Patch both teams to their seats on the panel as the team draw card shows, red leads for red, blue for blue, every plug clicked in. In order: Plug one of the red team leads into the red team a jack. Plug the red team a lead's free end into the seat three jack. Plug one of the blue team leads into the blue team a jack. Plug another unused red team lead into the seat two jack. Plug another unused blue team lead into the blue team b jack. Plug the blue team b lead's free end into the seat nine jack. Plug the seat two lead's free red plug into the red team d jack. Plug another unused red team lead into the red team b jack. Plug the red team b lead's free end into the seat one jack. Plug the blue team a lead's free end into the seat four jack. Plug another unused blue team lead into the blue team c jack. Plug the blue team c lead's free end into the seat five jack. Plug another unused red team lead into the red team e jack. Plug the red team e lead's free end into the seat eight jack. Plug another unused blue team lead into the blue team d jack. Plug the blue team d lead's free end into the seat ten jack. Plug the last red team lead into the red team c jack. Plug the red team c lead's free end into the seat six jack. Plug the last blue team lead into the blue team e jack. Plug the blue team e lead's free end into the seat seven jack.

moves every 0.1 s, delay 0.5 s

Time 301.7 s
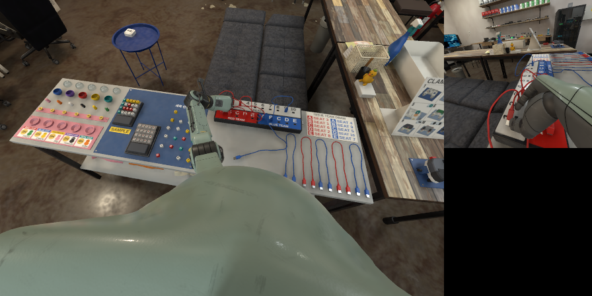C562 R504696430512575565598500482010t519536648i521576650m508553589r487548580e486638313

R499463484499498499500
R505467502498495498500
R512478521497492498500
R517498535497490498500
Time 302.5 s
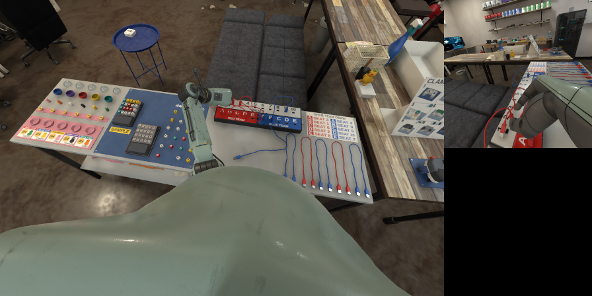C562 R503672421510575565599499486010t519535648i521576650m508553589r487549580e487647303

R508502518
R504501509500499500500
hold
R500500500
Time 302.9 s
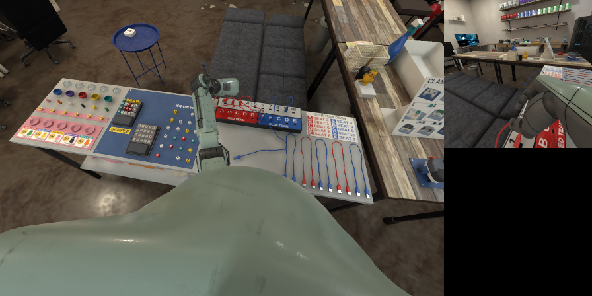C562 R510675436504578562600496500010t519535648i521576650m508553589r487549580e491639312

hold
hold
R495499497495491497500t501499500i500502500
R490498495490483494500
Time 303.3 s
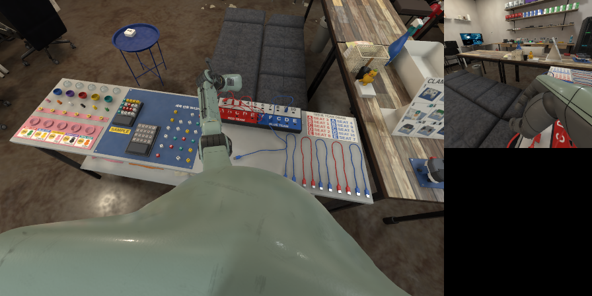C562 R514677444502579561600495503010t519535648i521576650m508553589r487549580e493633319

R490498494489481493500
R491498495489480492500
R492499496489480492500
R492499497489481493500
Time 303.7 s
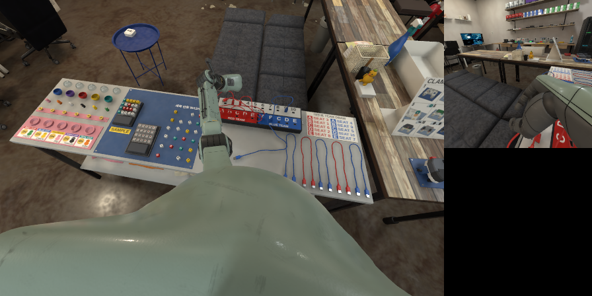C562 R514677444502579561600495503010t519535648i521576650m508553589r487549580e493633319

R492499497488481493500
R492499497488480493500
R493500497489480493500
R493502497489480493500
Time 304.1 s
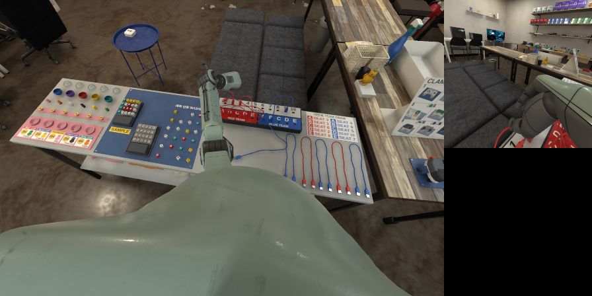C562 R509676442496588547594487532012t520535648i521578650m508553589r487549580e494637316

R493504497488480493500
R494506497488481493500
R496508498489481493500
R498509499489480493500
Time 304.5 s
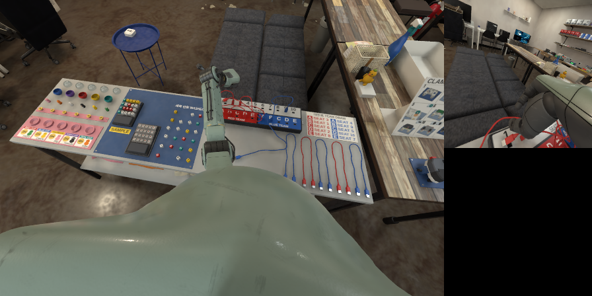C562 R506677439495596529578486561012t520535648i521578650m508553589r487549580e495637316

R499510499489481493500
R500510500490482493500
R501512500491485495500
R501514500493489496500
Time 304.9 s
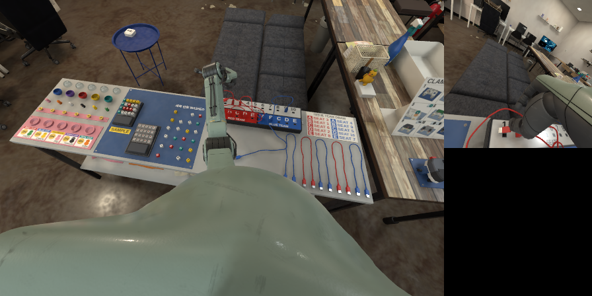C562 R503679437500600510555492583012t520535648i521578650m508553589r487549580e496634318

R502518498497494498500
R503521498
R503518497500500500500
R502512498
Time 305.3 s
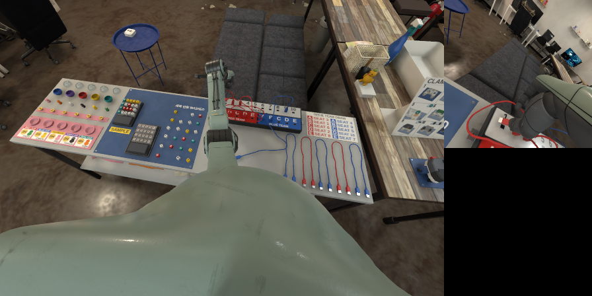C562 R503683436511599494527503596012t520535648i521578650m508553589r487549580e497630323

R501506499
R501502500
hold
R500500500
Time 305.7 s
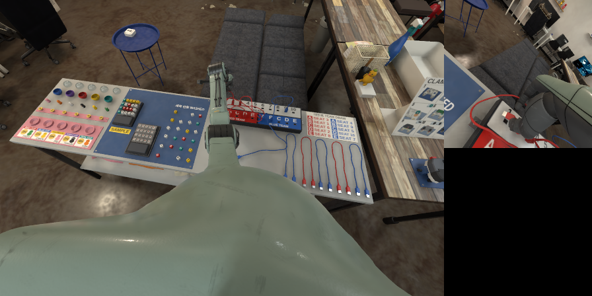C562 R504691435515598489517508598012t520535648i521578650m508553589r487549580e498627325

hold
hold
R500499499501500498500i500499500
R500499499502500496500t500504499i500495499m500500499r500500499
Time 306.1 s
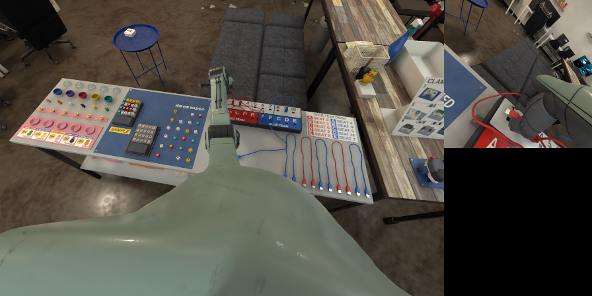C562 R505694435515598489517508598012t520535648i521578650m508553589r487549580e498627325

Rt500500501i500499500m500500501r500499500
Rt500505499i500495499m500500499r500500499
Rt501512497i502489497m500500496r500500497
Rt499499500i499502500m500500501r500501500
Rt499495501m500500502r500500501
Rt499493502i498507502m500500502
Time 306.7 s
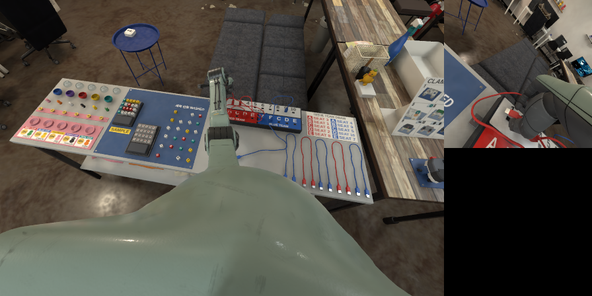C562 R505694435518598491517506598011t520535648i521577650m508553589r487549580e498629324

Rt500497501
Ri500501500
Rt500504500i500497500
Rt500506500i501494500
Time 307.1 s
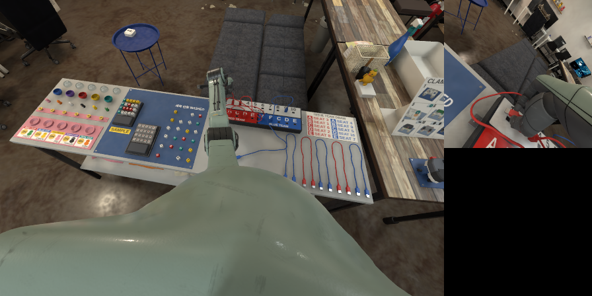C562 R505694435519598491517506598002t520541647i522571649m508553587r487549578e497629324

Rt500506500
Rt500505500i501494500m500500501
Rt500505500i501494500
Rt500502499i500497499
Rt500509497i501490497m500500498r500500499
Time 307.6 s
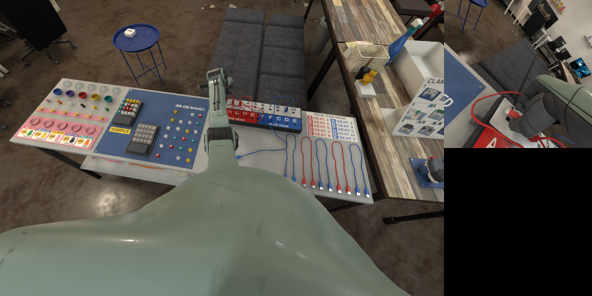C562 R505694435519598491517506598011t519535649i521577650m508553589r487548579e497629324

Rt501515496i502485495m500499496r500500496
Rt502517495i503483494
Rm500500496r500500496
Ri503484495m500500496r500500497
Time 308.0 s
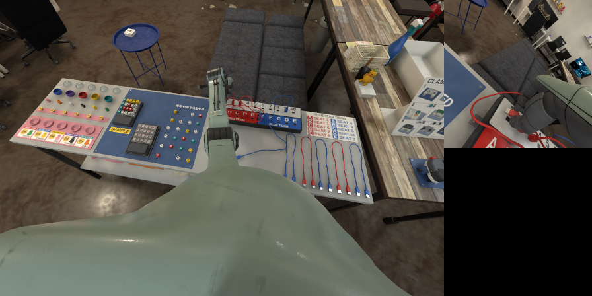C562 R505694435519598491517506598003t519540649i521572651m508553590r487548579e497629324

Rm500500496r500500497
Rm500500496r500500497
Rm500500496r500501497
hold
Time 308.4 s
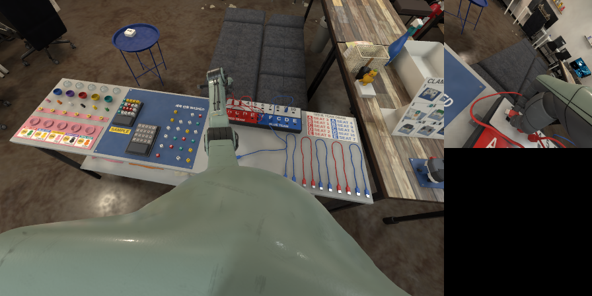C562 R505694435519598491517506598000t519542649i521570651m508552587r487549576e498629324

Rm500500496r500501497
R500498500
R500491499
R500485499500498500500m500501498r500501498
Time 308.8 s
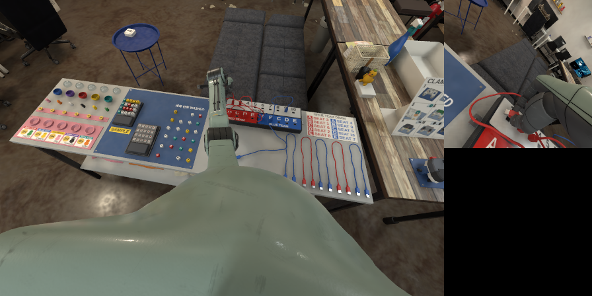C562 R505694435519598491517506598000t519542649i522570651m508552582r487549573e498629324

R500486499503491499500
R500489498506484499500
R500492497507480499500
R501494497508478498500
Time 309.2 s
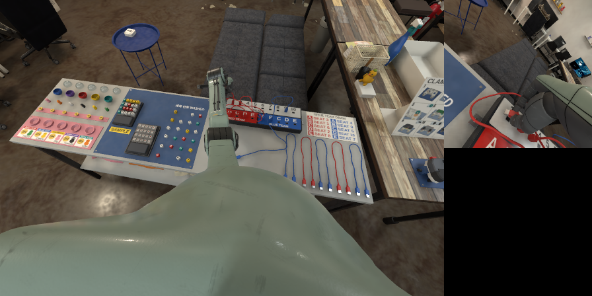C562 R505694435519598491517506598000t519542649i522570651m508553578r487550569e498629324

R501496497508478499500
R501496497508478499500
R501496497508478499500
R502497497508478499500
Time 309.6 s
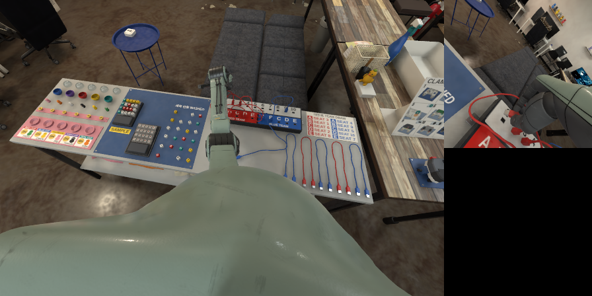C562 R504688434520598498504501600000t518542649i522570651m508554576r487551567e499634319

R502497497508478499500
R502497497508478499500
R502497498508478499500
R502497497507478499500
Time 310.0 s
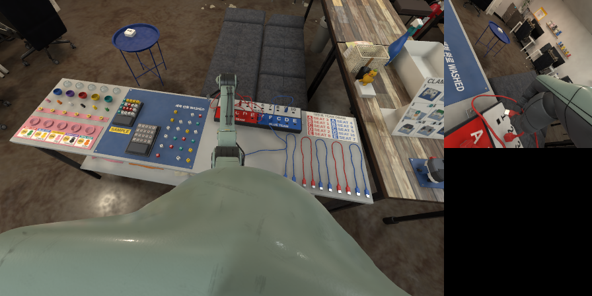C562 R505685434521596517470489595000t518542649i522570651m508554576r487551567e504641311

R503496497507478499500
R503497497507479499500
R502499497506482500500
R502501496505485500500
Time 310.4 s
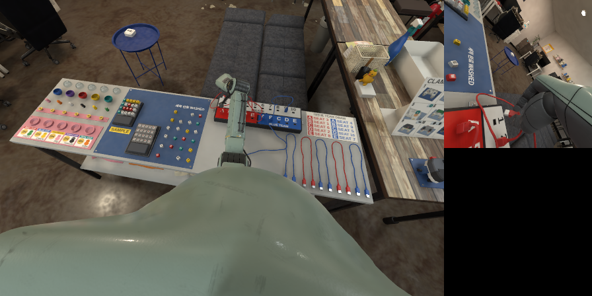C562 R505684433514592535440479577000t518542649i522570651m508554576r487551567e509644307

R503503497504489499500
R502505497502493500500
hold
hold
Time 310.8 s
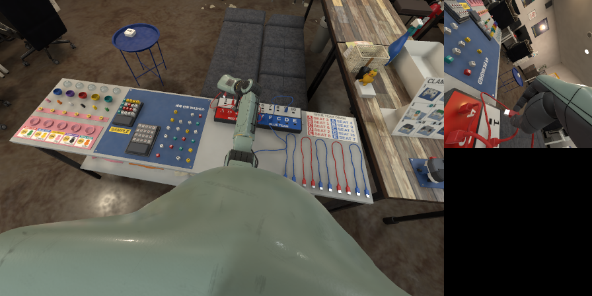C562 R505682432500587550416473548000t518542649i522570651m508554576r487551567e515641310

hold
hold
hold
R500501500500499499500
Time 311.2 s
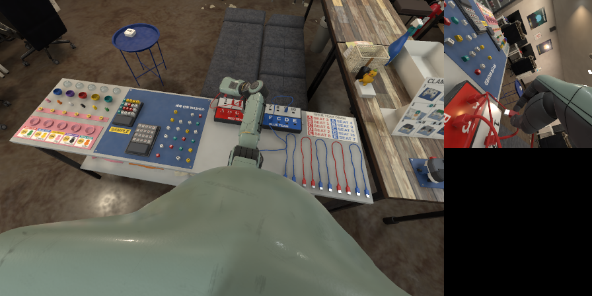C562 R506683431493584554410471534000t518542649i522570651m508554576r487551567e518639311

R499507500502498498500
R499513500504498497500
R499517501
R500516502501499499500
R500514502
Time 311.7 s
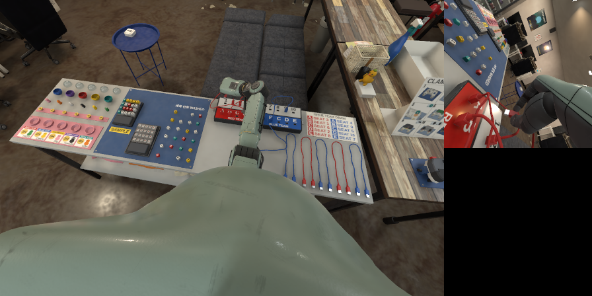C562 R506683431493584554410471533000t518542649i522570651m508554576r487551567e518639311

R500512501
R500509500
R500505500
R502503501
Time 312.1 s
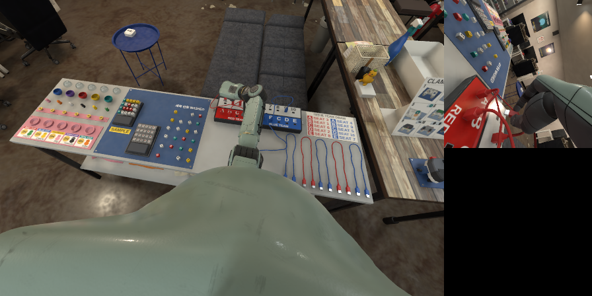C562 R505689432494582556409473530000t518542649i522570651m508554576r487551567e518639311

R503502502
R503502502500500499500
R503502502502500497500
R500502500505498492500
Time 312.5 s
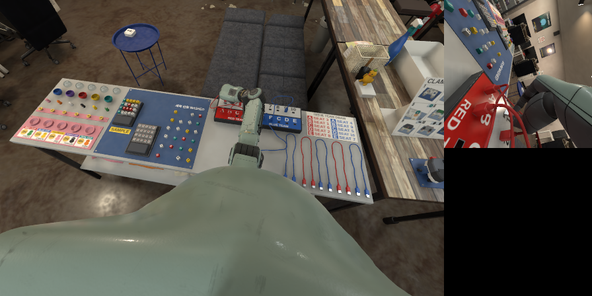C562 R505694432494582557408473530000t518542649i522570651m508554576r487551567e518638313

R497502498509495488500
R496504495512494488500
R495504494513494490500
R496506493512496492500
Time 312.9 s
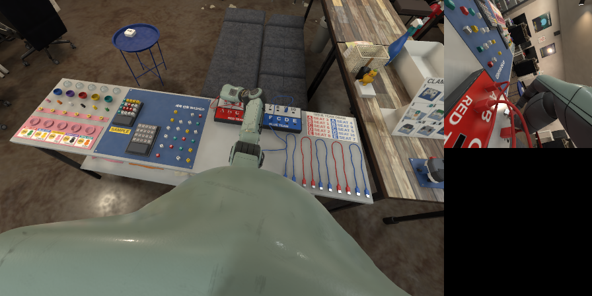C562 R507694433495582557408474529000t518542649i522570651m508554576r487551567e519637314

R496507494509499495500
R495508494505506497500
R495508495502512499500
R495507498495513501500
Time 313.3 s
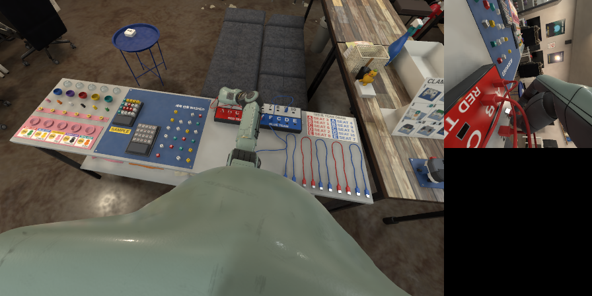C562 R506695432503573569403486520000t519543649i522570651m508554576r487551567e516641309

R497505501490511503500
R501501502490504503500
R503502500492497503500
R504501500496495502500
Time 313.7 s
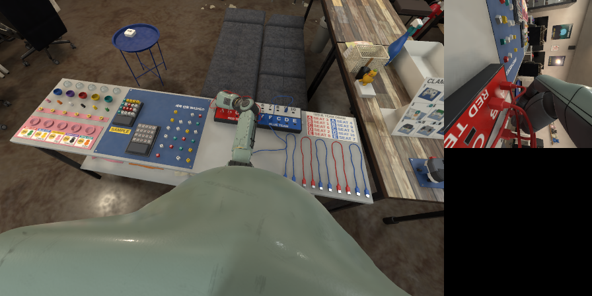C562 R504695431511564576403490523000t517543648i522571651m508554576r487551567e513648301

R505502500498495500500
R504502500499497500500
hold
R502502499500500500500
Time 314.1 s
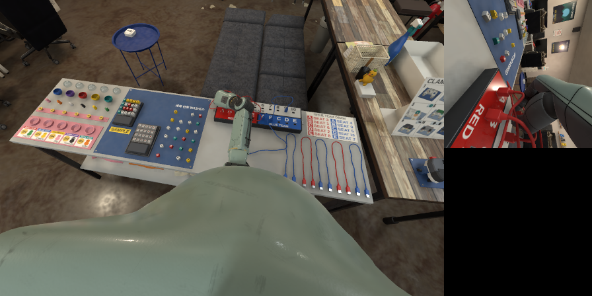C562 R504697430517573567406490534000t517543648i522570651m508554576r487551567e510649300

hold
hold
hold
R501502500
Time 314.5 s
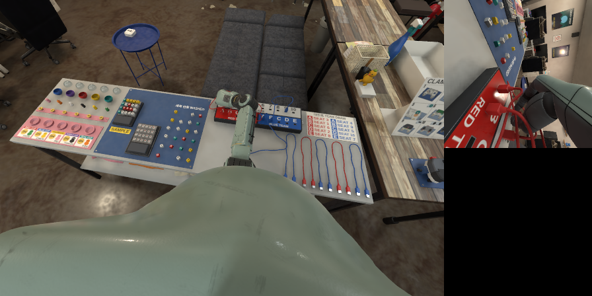C562 R505697430512574566405490528000t518543648i522571651m508554576r487551567e512646303

hold
hold
hold
hold
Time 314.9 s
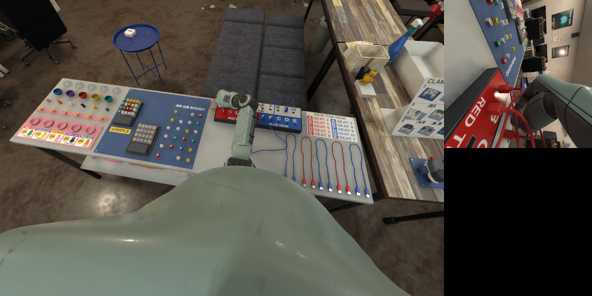C562 R505697430512574566405490528000t518543648i522571651m508554576r487551567e513646303

hold
hold
hold
hold
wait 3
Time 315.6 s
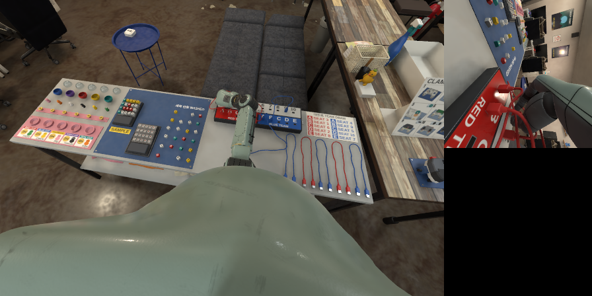C562 R505697430512574566405490528000t519543649i522571651m508554576r487551567e512646303

hold
hold
hold
hold
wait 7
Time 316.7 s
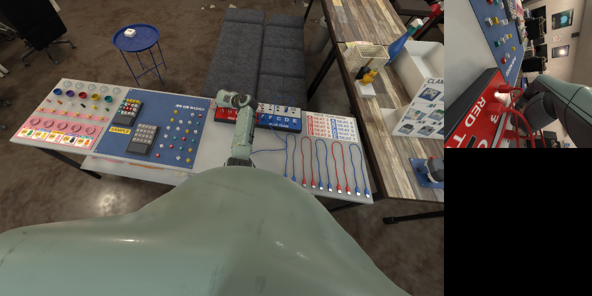C562 R505697430512574566405490528000t519543649i522571651m508554576r487551567e512646303

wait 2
R500501500498500498500t503518494i503480492r500501500
R499500501496500497500t504528489i505471487m500500501r500501501
R499501501496500497500t504531488i505468486
R500502501497499498500i506468486r499500500
R502502501498495499500m500501499
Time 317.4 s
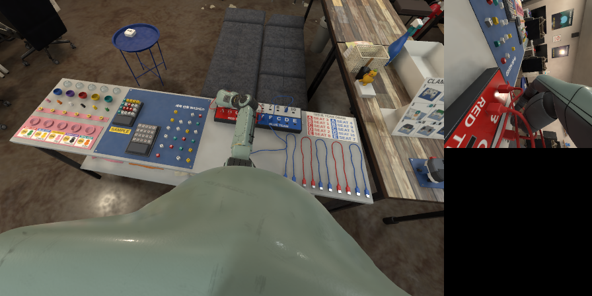C562 R505697430512574566405490528000t519543649i522571651m508554576r487551567e512646303

R503503501499493500500
R501504501500499500500
R499504501500507500500
R498504501499510499500
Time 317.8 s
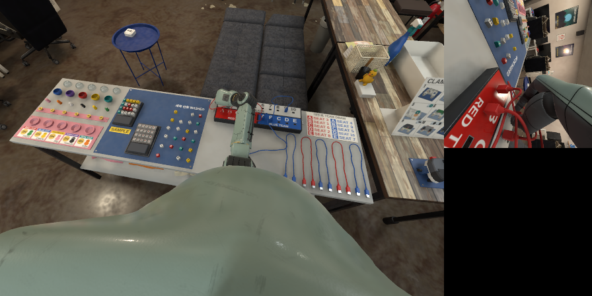C562 R505697430514576563404494528000t518543648i521570651m508553576r487552568e512645305

R498504501499507499500
R500504500500496500500
R502504499500488500500
R502503499500495500500
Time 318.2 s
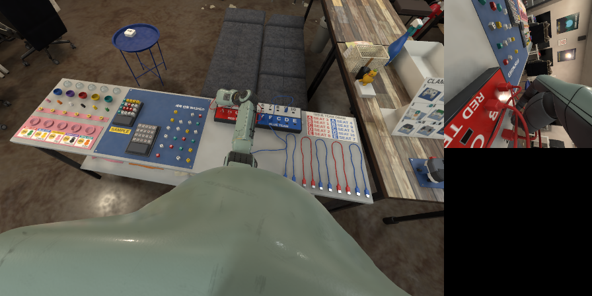C562 R505697431511577563403495524000t517544648i521571651m508554576r486551568e513644307

R501503499500506500500
R501504500499509500500
R501504500499507500500
R502504501500500500500
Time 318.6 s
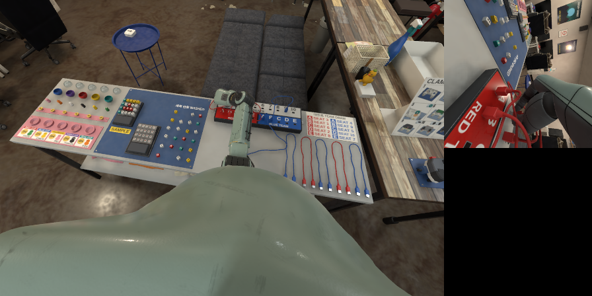C562 R504697430514577563404495527000t516544648i521571651m508554575r486551568e513644307

R502503501500495500500
R502503501499496500500
hold
hold
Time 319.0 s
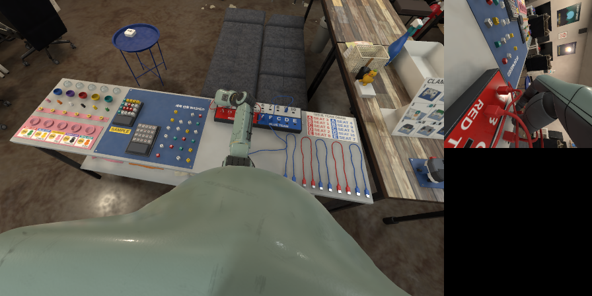C562 R505697430516577562405495531000t516545648i521571651m508554575r486551568e511645305

R501504500500500500500t508535484i508462481
R501505500500500502500t509543478i510454474
R502506500500503504500t510544477i510453473
R502507500500505505500i510453472
